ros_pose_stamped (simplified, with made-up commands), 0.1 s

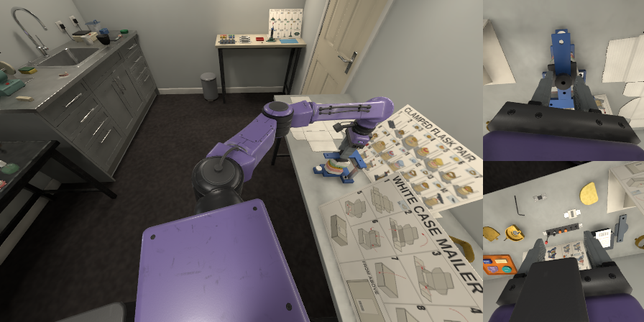R 400 -400 353, 1 0 -100, 29 96 0, 73. L 620 395 151, 0 1 -100, 49 87 0, 39. Base. Head 74 52. Camera 71 73 672, 17 59 -79, 96 -27 0
right_pose: {position: {x: 0.3997, y: -0.4001, z: 0.3527}, orientation: {x: 0.145, y: 0.989, z: 0.002, w: 0.002}}
right_gripper: {position: 0.0729}
left_pose: {position: {x: 0.6202, y: 0.3950, z: 0.1509}, orientation: {x: -0.251, y: -0.968, z: -0.002, w: 0.001}}
left_gripper: {position: 0.0388}
base: {forward: 0.0000, left: 0.0000, turn_left: 0.000}
head: {pan: 1.295, tilt: 0.904}

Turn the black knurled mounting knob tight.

right_pose: {position: {x: 0.3997, y: -0.4003, z: 0.3526}, orientation: {x: 0.145, y: 0.989, z: 0.002, w: 0.002}}
left_pose: {position: {x: 0.6204, y: 0.3950, z: 0.1509}, orientation: {x: 0.056, y: -0.998, z: -0.002, w: -0.002}}
